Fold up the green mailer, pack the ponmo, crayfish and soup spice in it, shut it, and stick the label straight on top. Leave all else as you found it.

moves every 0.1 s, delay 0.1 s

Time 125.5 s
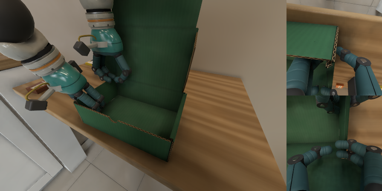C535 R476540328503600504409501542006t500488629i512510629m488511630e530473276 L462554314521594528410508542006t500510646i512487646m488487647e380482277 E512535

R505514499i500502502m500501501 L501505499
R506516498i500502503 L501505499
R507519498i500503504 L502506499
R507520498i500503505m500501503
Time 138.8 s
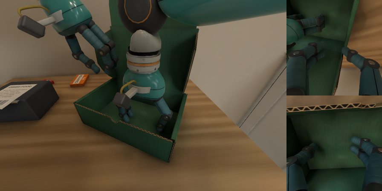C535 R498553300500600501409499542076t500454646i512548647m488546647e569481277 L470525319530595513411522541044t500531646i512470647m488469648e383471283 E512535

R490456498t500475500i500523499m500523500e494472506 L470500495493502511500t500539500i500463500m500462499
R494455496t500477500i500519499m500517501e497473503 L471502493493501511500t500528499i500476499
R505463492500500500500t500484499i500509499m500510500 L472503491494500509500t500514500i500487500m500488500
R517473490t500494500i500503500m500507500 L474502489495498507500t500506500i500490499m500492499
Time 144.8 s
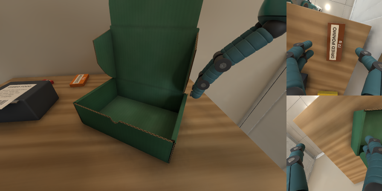C535 R538523282495600502409495542126t500425646i512574647m488574646e612462256 L379533257505599484404500470094t500556646i512445647m488445647e373417220 E512535

hold
L499516502500501500500t500494500i500505500m500504500
L498532503500502500500
L498537502499502500500m500504500
L498534501i500505500m500505500
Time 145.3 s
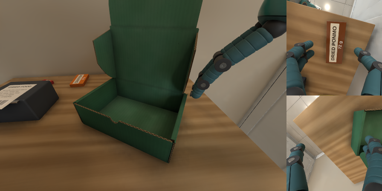C535 R538523282495600502409495542126t500425646i512574647m488574646e612462256 L379540257505598483404500472087t500552646i512448647m488447647e370421225 E512535

L499530501i500505500
L500525500t500499500i500505500m500505500
L500515500t500497500i500505500m500505500
Lt500497500i500505500m500505500
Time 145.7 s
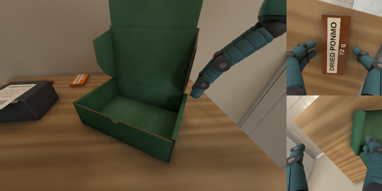C535 R538523282495600502409495542126t500425646i512574647m488574646e612462256 L378554258505598483404500473081t500551646i512453647m488452647e365431234 E512535

Lt500496500i500505500m500505500
Lt500497500i500505500m500505500
Lt500497500i500505500m500505500
R500500500 Lt500497500i500505500m500505500
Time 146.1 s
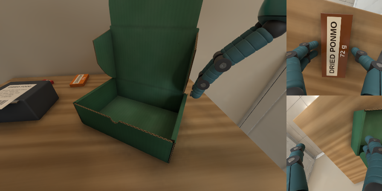C535 R538523282495600502409495542126t500425646i512574647m488574646e612462256 L378555258505598483404500473072t500546646i512459647m488455646e365431234 E512535

Lt500497500i500505500m500505500
Lt500495500i500505500m500505500
Lt500495500i500505500m500505500
Lt500495500i500505500m500505500
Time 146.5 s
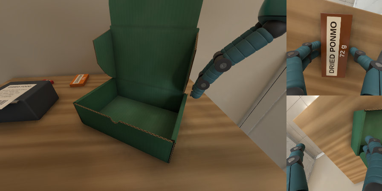C535 R538523282495600502409495542126t500425646i512574647m488574646e612462256 L378555258505598483404500473064t500543646i512464647m488459646e365431234 E512535

Lt500495500i500505500m500505500
Lt500500499i500501500m500505501
L500497500m500505501
L500478500m500505500
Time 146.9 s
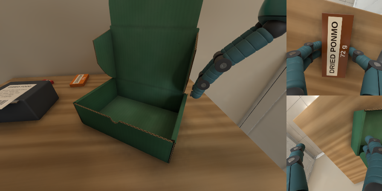C535 R538523282495600502409495542126t500425646i512574647m488574646e612462256 L378555258505598483404500473058t500539646i512467647m488462646e365431234 E512535

L501457501t500500501m500505500
L504451501t500500501m500505500e515471468
L510457503500499500500m500505500
L523472510500495500500m500505500
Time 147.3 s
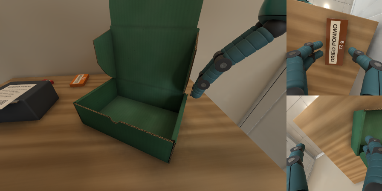C535 R538523282495600502409495542126t500425646i512574647m488574646e612462256 L379537258504598483404500472055t500540646i512467647m488469647e371419222 E512535

L536486516500492500500m500505500
L544496519499490500500m500505500
L548499520499489500500m500505500
L549500520500489499500m500505500
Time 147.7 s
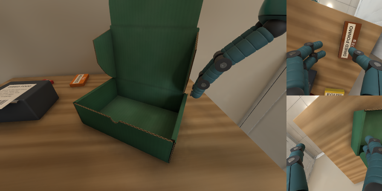C535 R538523282496600502409495542126t500425646i512574647m488574646e612462256 L393531264506599484407499463052t500540646i512467647m488474647e371420225 E512535

L548500520500490499500m500505500
L548500520500489500500m500505500
L549500521500489500500m500505500
L549500521500489500500m500505500
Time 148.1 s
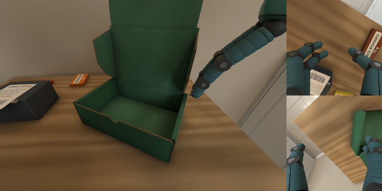C535 R538523282496600502409495542126t500425646i512574647m488574646e612462256 L415531274509598485415500448049t500540646i512467647m488480647e365433238 E512535

L549500521500489500500m500505500
L548500521500489500500m500505500
L548500521500489500500m500506500e518544548
L549500521501489500500m500506500e527538548
